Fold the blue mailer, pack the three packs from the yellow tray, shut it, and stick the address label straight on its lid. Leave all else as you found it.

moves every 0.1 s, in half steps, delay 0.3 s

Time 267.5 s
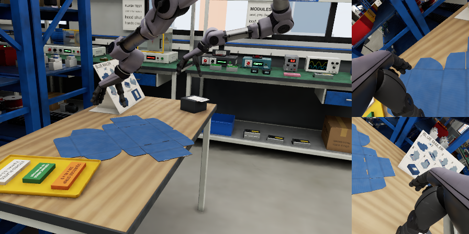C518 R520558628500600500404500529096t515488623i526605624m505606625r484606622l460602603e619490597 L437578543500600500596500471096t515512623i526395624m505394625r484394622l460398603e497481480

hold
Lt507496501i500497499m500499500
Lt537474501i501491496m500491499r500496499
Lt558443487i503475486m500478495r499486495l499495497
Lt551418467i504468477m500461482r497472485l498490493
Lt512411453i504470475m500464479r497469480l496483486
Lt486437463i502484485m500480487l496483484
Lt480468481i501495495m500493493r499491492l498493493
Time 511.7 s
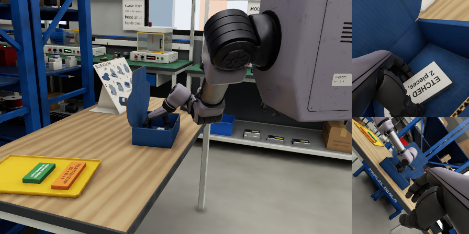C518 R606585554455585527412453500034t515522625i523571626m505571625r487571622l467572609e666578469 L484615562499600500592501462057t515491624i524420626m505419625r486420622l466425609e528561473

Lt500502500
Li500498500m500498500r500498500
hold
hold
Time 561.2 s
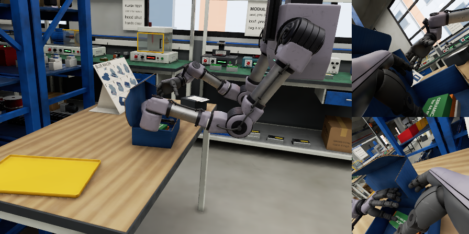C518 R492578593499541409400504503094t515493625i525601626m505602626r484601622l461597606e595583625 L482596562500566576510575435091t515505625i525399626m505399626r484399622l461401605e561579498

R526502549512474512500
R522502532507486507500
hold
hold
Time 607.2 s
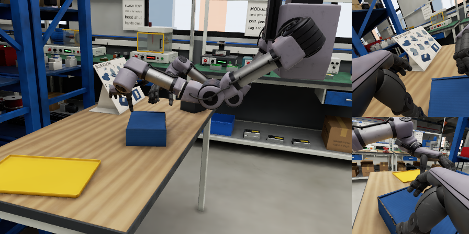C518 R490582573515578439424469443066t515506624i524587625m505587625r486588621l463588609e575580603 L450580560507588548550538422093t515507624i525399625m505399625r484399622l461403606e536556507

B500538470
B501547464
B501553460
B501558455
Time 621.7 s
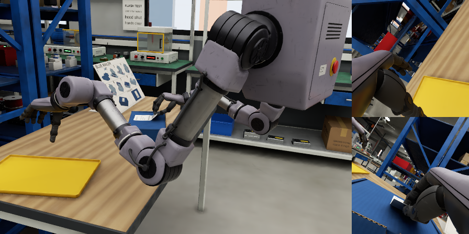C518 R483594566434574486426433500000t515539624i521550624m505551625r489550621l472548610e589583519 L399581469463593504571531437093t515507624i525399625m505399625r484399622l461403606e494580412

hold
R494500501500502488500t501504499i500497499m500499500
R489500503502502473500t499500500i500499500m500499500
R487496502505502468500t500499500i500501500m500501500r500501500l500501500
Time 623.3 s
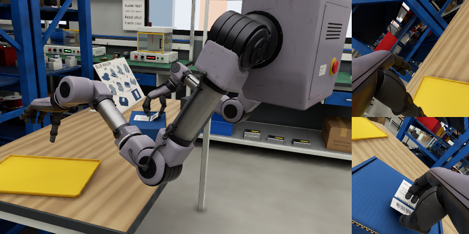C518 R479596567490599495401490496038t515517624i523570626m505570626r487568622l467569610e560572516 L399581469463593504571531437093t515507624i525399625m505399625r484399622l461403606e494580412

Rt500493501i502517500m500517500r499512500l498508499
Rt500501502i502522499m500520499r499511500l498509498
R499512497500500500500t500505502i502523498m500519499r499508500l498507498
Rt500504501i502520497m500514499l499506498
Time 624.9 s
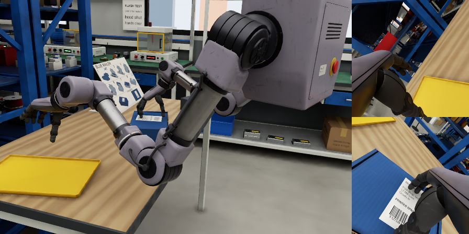C518 R478596567506600501400506495084t515498625i525596625m505598625r485596622l462594607e552566515 L399581469463593505571531437093t515507624i525399625m505399625r484399622l461403606e494580412

R479490496498502511500m500499500
R471502498m500495499
R477514500m500495499
R491522499m500496499
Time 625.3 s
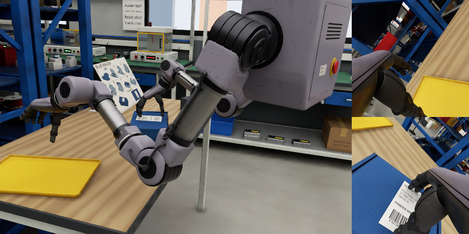C518 R476595566500600500400500496087t515498625i525596625m505602626r485596622l462594607e553567515 L400581468463593504571531437093t515507624i525399625m505399625r484399622l461403606e494580412

R503520499
R503508499
R498492499500500504500m500499501
R491476499499500509500
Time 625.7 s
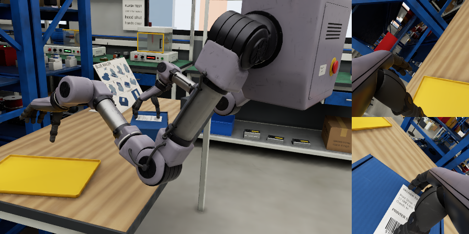C518 R472597566499600499400499496084t515498625i525596625m505597625r485596622l462594607e551566515 L399581469463593504571531437093t515507624i525399625m505399625r484399622l461403606e494580412

R478478501
R469494500
R478516498
R491524499
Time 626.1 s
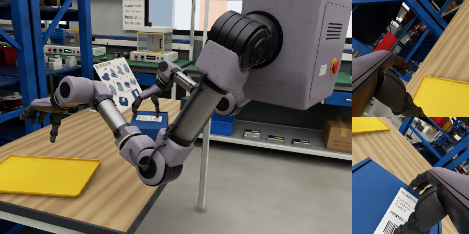C518 R471595566495600499400495496084t515498625i525596625m505596625r485596622l462594607e552566515 L400581468463593504571531437093t515507624i525399625m505399625r484399622l461403606e494580412

R500520500
R500504500
R494490499
R487476499t499501500
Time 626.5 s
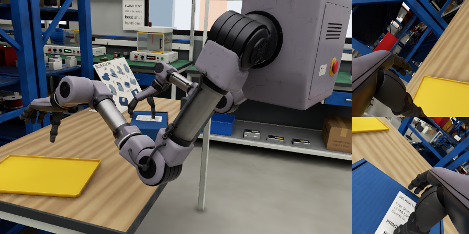C518 R467597566495600499400495496084t515497624i525596625m505596625r485596622l462594607e550564515 L399581469463593504571531437093t515507624i525399625m505399625r484399622l461403606e494580412

R475480499
R468498499
R478516498
R494522499
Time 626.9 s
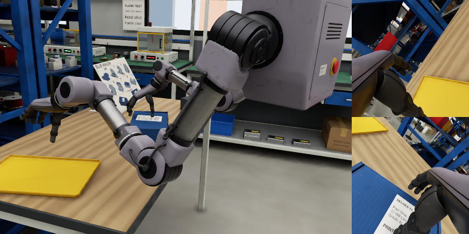C518 R465595566495600499400495496083t515498625i525596625m505596625r485596622l462594607e548562516 L399581469463593504571531437093t515507624i525399625m505399625r484399622l461403606e494580412

R500518500
R502508501
hold
hold
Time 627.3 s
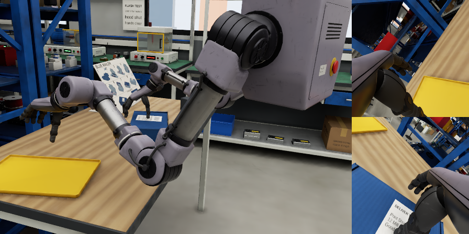C518 R461597566495600499400495496083t515498624i525596625m505596625r485596622l462594607e546560516 L399581469463593504571531437093t515507624i525399625m505399625r484399622l461403606e494580412

hold
R512468500500500507500t499497500i500503500m500504500r500503500l499503499
R521430501499500513500t499495500i500505500m500505500r500505500l499504498
R534414502500500516500t500495500m500505500l499504498
R547418503500500516500
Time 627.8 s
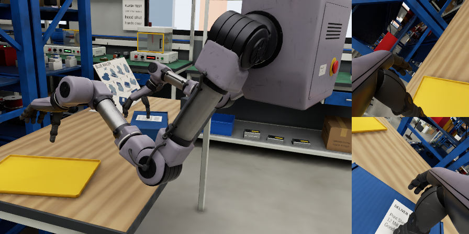C518 R461597566495600499400495496084t515497624i525596625m505596625r485596622l462594607e546559517 L399581469463593505571531437093t515507624i525399625m505399625r484399622l461403606e494580412

R555422503497500517500
R559424503497500517500
R562428503498500515500
R561434504499500513500
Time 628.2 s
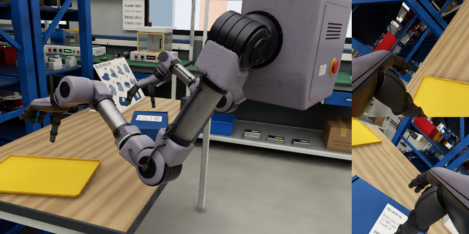C518 R467581566485599500401485496094t515492624i525601625m505601625r484601622l462596606e550564516 L399581469463593505571531437093t515507624i525399625m505399625r484399622l461403606e494580412

R541460502
R514486499
hold
hold
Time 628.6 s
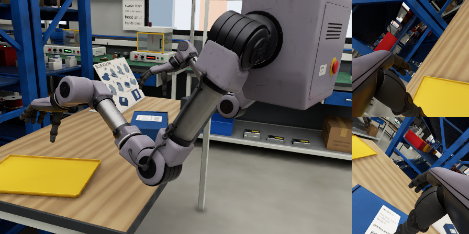C518 R479566567473596499404473496094t515492624i525601625m505601625r484601622l461597606e558569519 L399581469463593505571531437093t515507624i525399625m505399625r484399622l461403606e494580412

hold
hold
hold
hold
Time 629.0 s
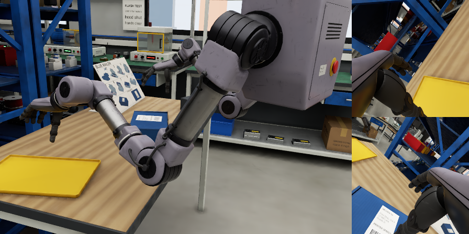C518 R481564567472596498404472496094t515492624i525601625m505601625r484601622l461597606e559570520 L399581468463593504571531437093t515507624i525399625m505399625r484399622l461403606e494580412

hold
hold
hold
hold
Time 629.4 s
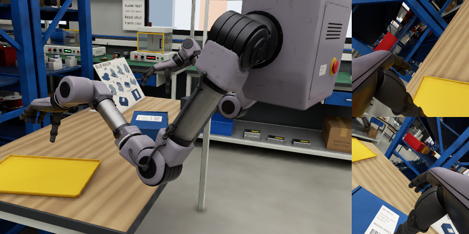C518 R481564567473596498404472496094t515492624i525601625m505601625r484601622l461597606e559570520 L399581469463593504571531437093t515507624i525399625m505399625r484399622l461403606e494580412

hold
hold
hold
hold
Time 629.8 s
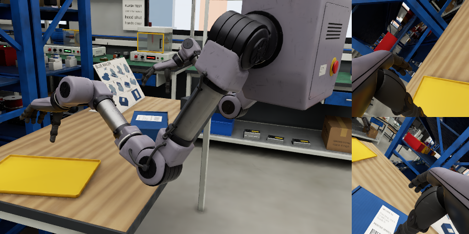C518 R481564567473596498404473496094t515492624i525601625m505601625r484601622l461597606e559570520 L399581469463593504571531437093t515507624i525399625m505399625r484399622l461403606e494580412

done
